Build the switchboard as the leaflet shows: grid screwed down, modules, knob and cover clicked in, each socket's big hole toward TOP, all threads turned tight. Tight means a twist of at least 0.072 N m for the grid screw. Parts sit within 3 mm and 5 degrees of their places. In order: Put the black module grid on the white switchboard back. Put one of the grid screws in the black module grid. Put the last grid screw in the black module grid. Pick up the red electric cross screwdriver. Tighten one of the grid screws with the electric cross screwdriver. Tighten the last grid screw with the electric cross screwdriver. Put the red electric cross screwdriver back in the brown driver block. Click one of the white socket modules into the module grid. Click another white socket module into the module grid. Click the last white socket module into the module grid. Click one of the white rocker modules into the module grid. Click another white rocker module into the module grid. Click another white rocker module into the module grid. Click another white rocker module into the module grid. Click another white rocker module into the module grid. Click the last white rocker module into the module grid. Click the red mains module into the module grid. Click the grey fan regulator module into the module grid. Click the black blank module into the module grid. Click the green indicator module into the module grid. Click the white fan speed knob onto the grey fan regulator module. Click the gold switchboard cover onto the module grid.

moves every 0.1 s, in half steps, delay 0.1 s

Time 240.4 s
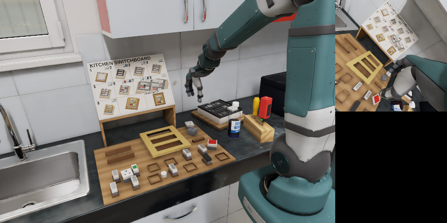C525 R517581455504600505457497590055t515512624i521582626m504582626e560493353

B569499497
B566500499
B563500500
B559500499
B555500498
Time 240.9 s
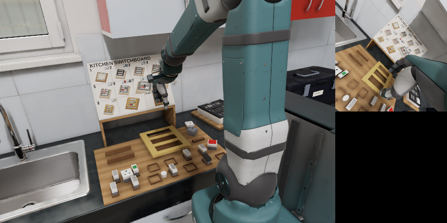C525 R485581442504600505458497591055t515512624i521582626m504582626e527493340

B550500499
B546500498
B541500498
B537500499
B532500499
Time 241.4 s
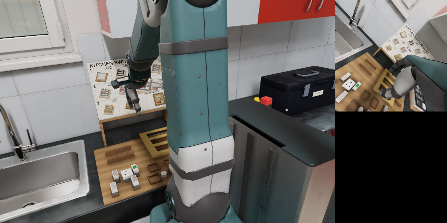C525 R461581433504600505459497591055t515512624i521582626m504582626e503493330

B526500499
B520500499
B514500500
B509500500
hold
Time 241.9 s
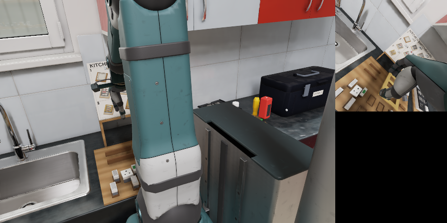C525 R450581428504600505459497591055t515512624i521582626m504582626e491493325

hold
hold
hold
hold
R502524501
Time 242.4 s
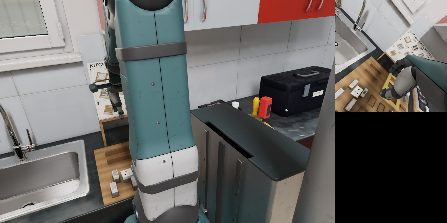C525 R449581428504600505459497591055t515512624i521582626m504582626e490493325

R505550503
R506578506500502500500
R505596508
R505608508500502500500
R507610507500502500500
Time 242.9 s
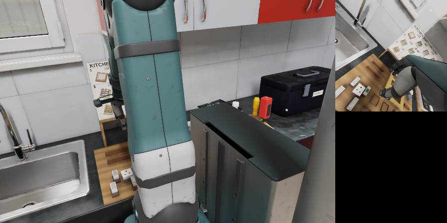C525 R450596429504600505460497591055t515512624i521582626m504582626e487494333

R507608507500502500500
R507600507500502500500
R507582504
R505558503502502501500
R503528502
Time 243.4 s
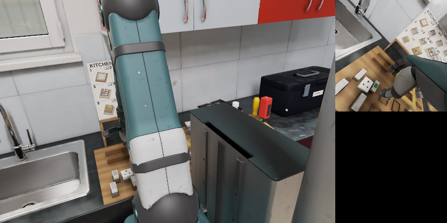C525 R451623431504600504461498592055t515512624i521582626m504582626e481500352

hold
R500500500
hold
hold
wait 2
R494520499500498500500
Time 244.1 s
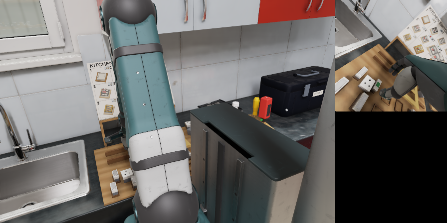C525 R452626431504600505462497592055t515512624i521582626m504582626e480502355

R485544498
R479568496497496501500
R474578496500494500500
R475570494500494500500
R482550496
